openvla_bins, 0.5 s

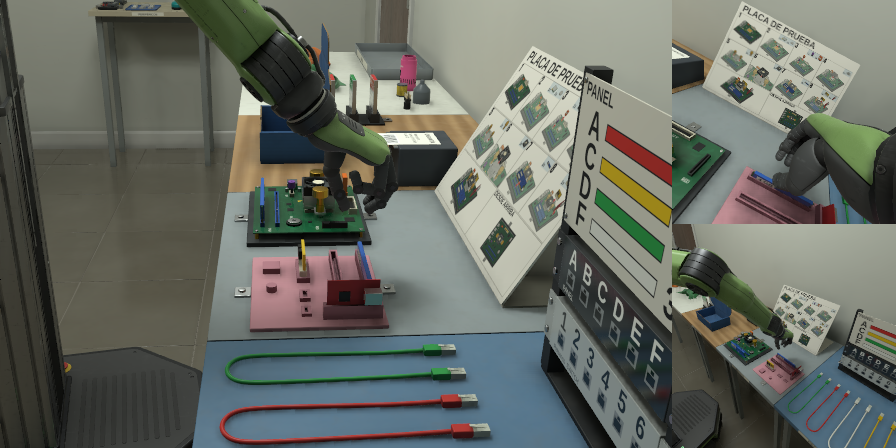R 28 -31 1000, -1 85 53, 100 -4 8, 17, tips 15 31 124, 24 63 126, 6 63 125, -10 40 66. Base. Camera 1273, 2 -92 -39

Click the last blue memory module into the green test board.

135 125 106 131 128 129 47 128 128 128 128 128 128 128 128 128 128 128 128 128 128 128
